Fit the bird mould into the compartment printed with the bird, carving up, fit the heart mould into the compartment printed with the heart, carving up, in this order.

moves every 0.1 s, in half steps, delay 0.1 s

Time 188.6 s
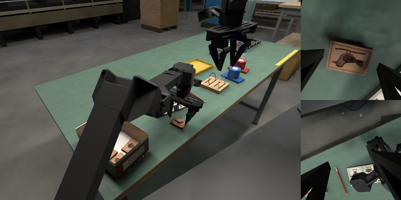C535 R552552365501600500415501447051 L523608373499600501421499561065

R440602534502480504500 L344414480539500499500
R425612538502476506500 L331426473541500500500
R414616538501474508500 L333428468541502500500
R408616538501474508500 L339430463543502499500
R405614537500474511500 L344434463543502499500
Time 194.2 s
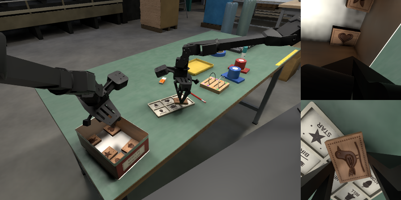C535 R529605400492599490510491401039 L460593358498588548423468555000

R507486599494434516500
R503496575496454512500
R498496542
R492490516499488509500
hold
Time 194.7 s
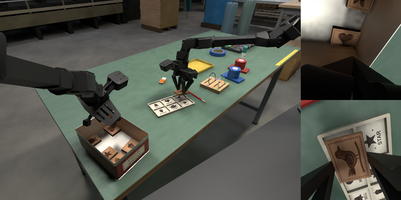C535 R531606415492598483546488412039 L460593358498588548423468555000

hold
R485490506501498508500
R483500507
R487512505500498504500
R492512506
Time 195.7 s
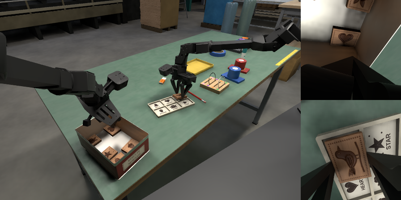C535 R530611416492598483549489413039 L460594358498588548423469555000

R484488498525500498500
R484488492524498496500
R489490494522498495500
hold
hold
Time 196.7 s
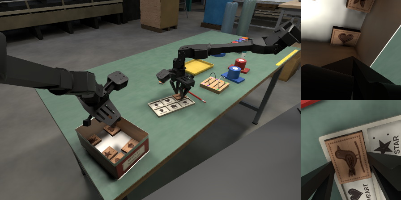C535 R530613417499600500548500412041 L460594358498588548423469555000

hold
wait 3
R485446500502498510500
R481414501503498512500
R482390503502498514500
R480374504
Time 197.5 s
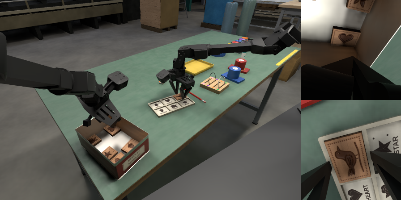C535 R531613416500600499548499412048 L460594358498588548423469555000

R483386505
hold
R485432506505500511500
hold
hold
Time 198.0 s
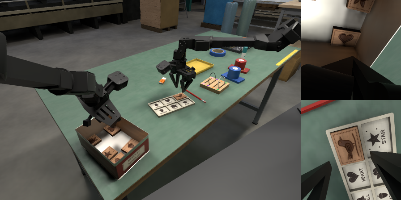C535 R530603416498600499548499413048 L460594358498588548423469555000

R487450505 L499512529
L496532552504500500500
L494552574
L493558583
L494556570
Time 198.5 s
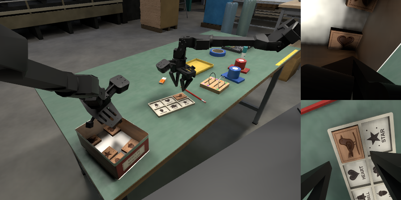C535 R530602416498600499548500413048 L460600362499588547423469556000

L495550550
L496544526
L498538510504498500500
L509512496499500498500
L523496477494500496500
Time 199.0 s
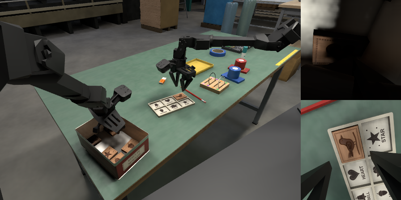C535 R530602416498600499548500413048 L460612370498588548423468555000

L536494461487502495500
L545494451484502494500
L549494451484504494500
L547496452484502494500
L546494455485502495500
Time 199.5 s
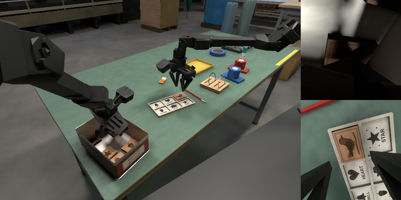C535 R530602416498600499548500413048 L463612364501590543422474557000

L543494458485502495500
L534494468
L524494479
hold
hold
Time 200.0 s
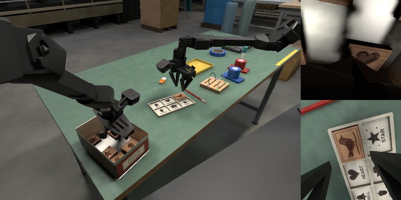C535 R530602416498600499548500413048 L469612358503594535422480559000

L496468517507500501500
L479450539512498504500
L459456558516498508500
L443468571520496511500
L439482567518494512500
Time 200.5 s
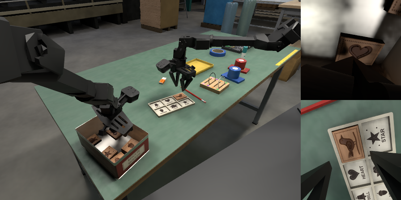C535 R530602416498600499548500413048 L467609361501593537422477559000

L446494553513496510500
L462500533509498507500
L478508516506498504500
L488512507
L495510504502500499500
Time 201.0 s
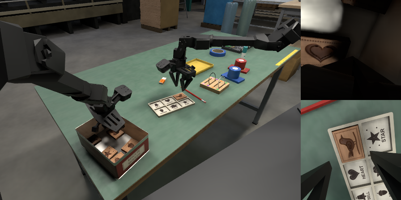C535 R530602416498600499548500413048 L459612367495591541423470556000

L503502501497502493500
L512492502490504487500
L517486499487502484500
L519482499486502482500
L515458505494500485500
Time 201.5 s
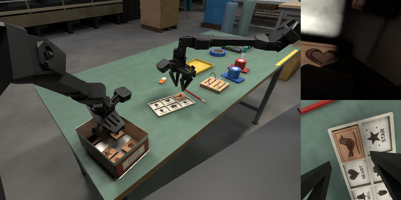C535 R530602416498600499548500413048 L460613365501594535423478560000

L509438511501500491540
L516444506498500490540
L530456498492504486540
L539470490484506483526
L540472488483506481500
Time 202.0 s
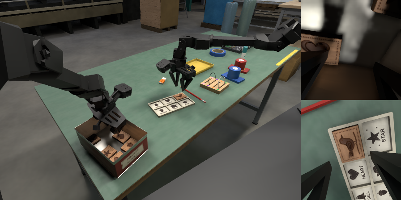C535 R530602416498600499548500413048 L464611362510596526422491562065

L532476493
hold
hold
L507484512504502498500
hold
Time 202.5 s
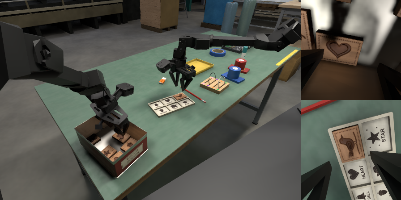C535 R530602416498600499548500413048 L468609359517597518423502564066

hold
L507482506506496500500
L509480496509490501500
L512482488509486501500
L514480486509488501500
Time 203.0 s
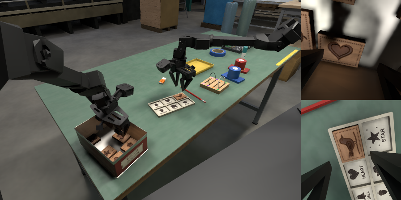C535 R530602416498600499548500413048 L469610358517597518421502561066

L510478494509492501500
L506478500
hold
hold
L507490501504500498500
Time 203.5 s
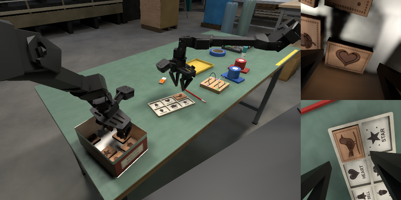C535 R530602416498600499548500413048 L470611356515597520418501557066

L508502499502502499500
L507512497
L506518500
hold
L505506502
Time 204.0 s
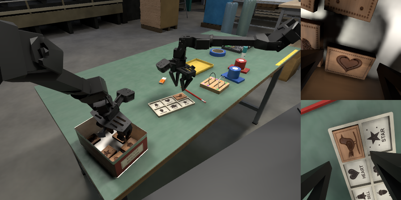C535 R530602416498600499548500413048 L470613355516597520418502557066

hold
hold
L505498502500502500460
L504498500500502500460
L505496502500502500460
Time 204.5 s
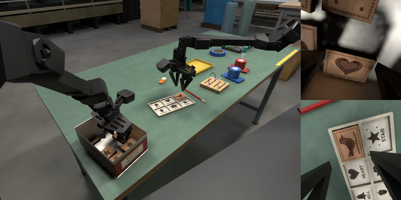C535 R530602416498600499548500413048 L470614355516597519418502557054

L505494502502502499490
L505494502502502499490
L505494502502502499490
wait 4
L497460499504500498500
L492424497506498500500
L490382502
L490354513512496502500
L501350519512494502500
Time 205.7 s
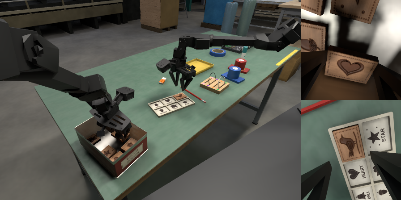C535 R530602416498600499548500413048 L470610354516597519419503558054

L521354524512488502500
L558388534507468501500
L597424546503446501500
L628452557503430501500
L644470564503422501500
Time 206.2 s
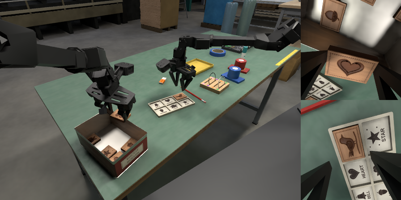C535 R530602416498600499548500413048 L475589356512597521409502541054

L645480567505418502500
L643484568505416502500
L635498565505422502500
L622518558505432502500
L586552540505452502500
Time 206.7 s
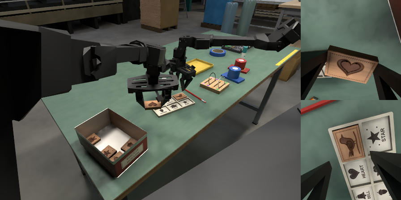C535 R530601416498600499548500413048 L502588367497597522402501482054

L551580524503472503500
L522592517
L509590516
L503574512506498498500
L500558506
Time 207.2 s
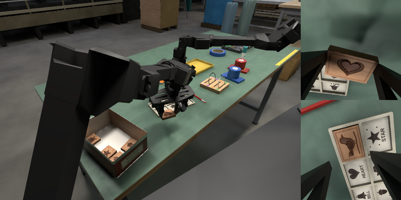C535 R530601416498600499548500413048 L513605372490597521408499461054

L500536506
L500524506
hold
L500502504
L500496504
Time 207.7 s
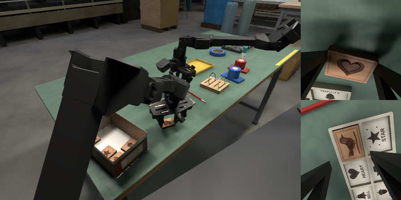C535 R530601416498600499548500413048 L513615372491597521408500461054

hold
L500496504502500499511
hold
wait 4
L502442510506500498500
R489458500502500510503 L500398511509500496500
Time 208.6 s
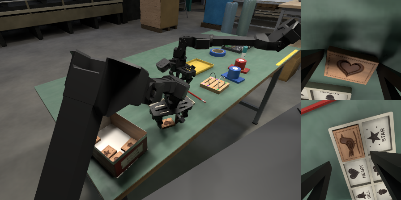C535 R530601416498600499548500413048 L513615372491597522408500461065

R482458477501502513500 L475372493
R471460447500504515500 L445362477
R456458406498506520500 L406380450509500496500
R440452367495506524500 L375404433
R433450344494508526500 L359414427
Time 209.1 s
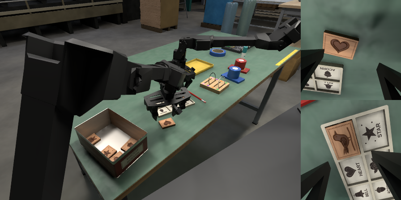C535 R528602412495600498545501411051 L507601367491597523407501462065

R432452338494510526500 L359420427
R434460341494510526500 L374430431
R437472355493510525500 L395442440
R452492390 L425454455
R473516429495504513500 L451462471
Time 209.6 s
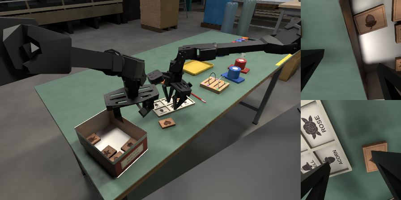C535 R517602383483598494539501408051 L481590353491597523408501462065

R486522467 L472470486
R494516492 L488476496508500499500
R495498498
L497480503
R495488498
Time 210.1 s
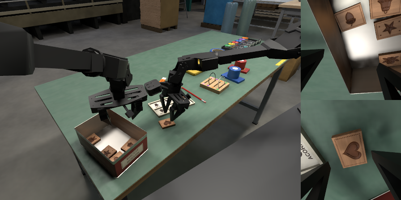C535 R514607374479598493538501407051 L475588349492597523408501462065

R487494495500504504500
R482504492499504507500
R484512492500504504500
R487512490
R491510489500500504500
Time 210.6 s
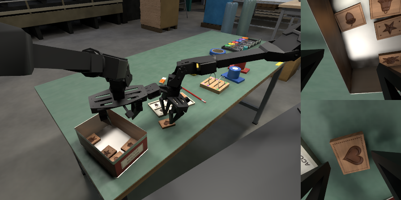C535 R513611374480598493536500407051 L475588349492597523408502462065

R491506489500498504500
R494504492
R494496492
hold
hold
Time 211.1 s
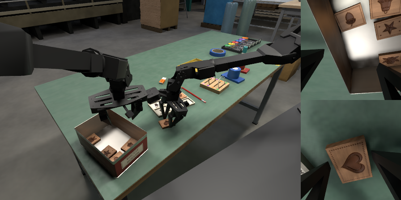C535 R513614373480598493535500406051 L475588349492597523408502462065

R491480495500498504460
R491478495500498506460
R490476496500498506490
R490476496500498506490
R491476495500498506490
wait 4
R489430505501498508500
R487390516499498513500
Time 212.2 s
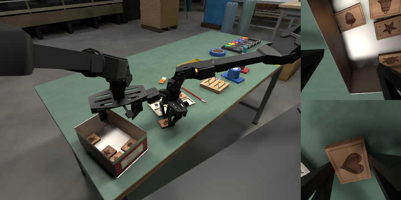C535 R513615373479598493535501406039 L475588349492597523408501462065

R491380551495496515500
R490384591489494520500
R497418633484492520500
R503446657482492518500
R502452662482492518500
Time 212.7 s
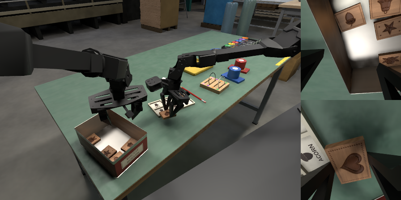C535 R514607381478597487541497409039 L475588349492597523408501462065

R502458646484492518500
R500480610486492514500
R496494573
R489494537496496510500
R488488514
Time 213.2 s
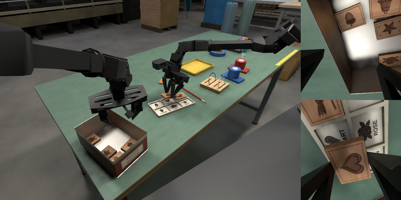C535 R517605408473593475546490412039 L475588349492597523408501462065

hold
R489474505501500508500
R489476505
hold
R496476506
R499480507503498507500
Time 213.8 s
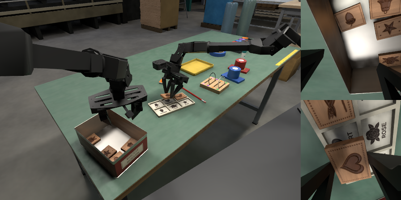C535 R516607409472592474547490412039 L475588349492597523408501462065

R504498505502498504500
R503508507501498502500
R499496513502500504500
R496486517502500506500
R495474515509502507500
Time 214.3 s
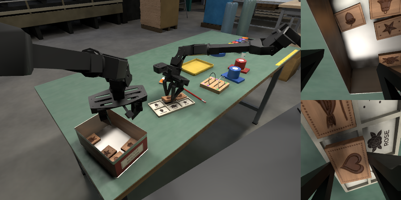C535 R518610409473593474548489413039 L475588348492597523408501462065

R494466511518502508500
R493462505525502509500
R489456500528502510500
hold
hold
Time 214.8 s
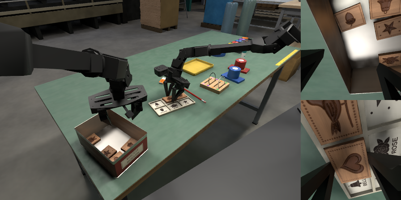C535 R519612411473595483547497412039 L475588348492597523408501462065

hold
hold
R488456496503500507510
R488456496503500507509
hold
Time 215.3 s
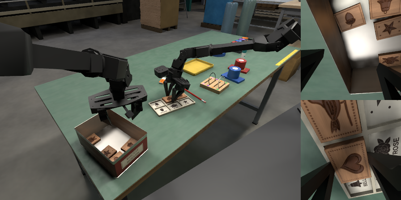C535 R518612411472595487547501412039 L475588348492597523408501462065

hold
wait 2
R486432502502500510500
R484404504501502513500
R484370509
R483342511504502514500
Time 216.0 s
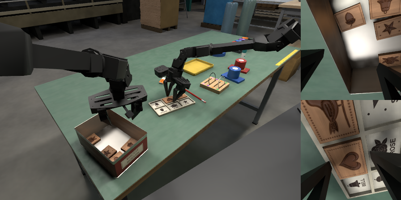C535 R519611410474595486547500412048 L475588348492597523408501462065

R486340512
R489354511
R491384510
hold
hold
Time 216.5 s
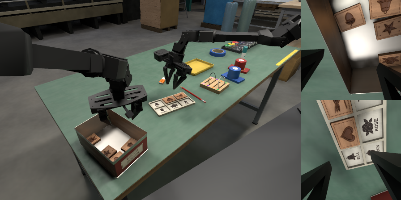C535 R518594410473595486547500412048 L475588348492597523408501462065

hold
hold
hold
hold
hold
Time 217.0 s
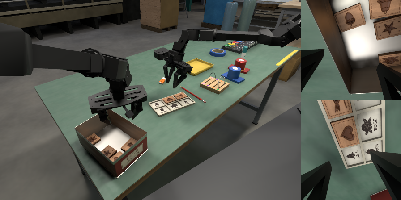C535 R519594410473595486547500412048 L475588348492597523408501462065

hold
hold
hold
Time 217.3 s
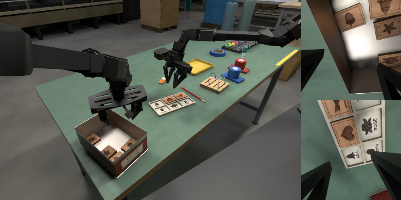C535 R519594410473595486547500412048 L475588348492597523408501462065

hold
hold
hold
hold
hold
hold
hold
hold
hold
hold
hold
hold
hold
hold
hold
hold
hold
hold
hold
hold
hold
hold
hold
hold
hold
hold
hold
hold
hold
hold
hold
hold
hold
hold
hold
hold
hold
hold
hold
hold
hold
hold
hold
hold
hold
hold
hold
hold
hold
hold
R490444508
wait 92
done
